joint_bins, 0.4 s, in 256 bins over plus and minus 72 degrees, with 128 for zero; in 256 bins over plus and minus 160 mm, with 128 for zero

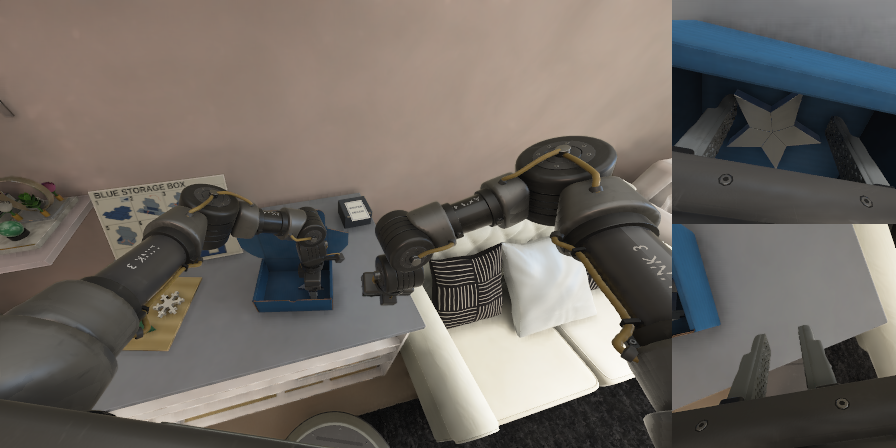R joints 94 7 -117 117 -67 -26 10, 459 -74 159, 30 5 -95, 13 -99 -1, 28. L joints 76 9 -116 70 -59 -4 -109, 539 124 15, -1 1 -100, -99 -14 0, 82. Torso joints 852. Base. Head 6 45. Camera 133 4 741, 70 8 -71, 11 -99 0

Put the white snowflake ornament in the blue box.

128 129 128 128 129 128 126 64 131 129 129 131 125 128 130 190 128 128 128 128 128 128
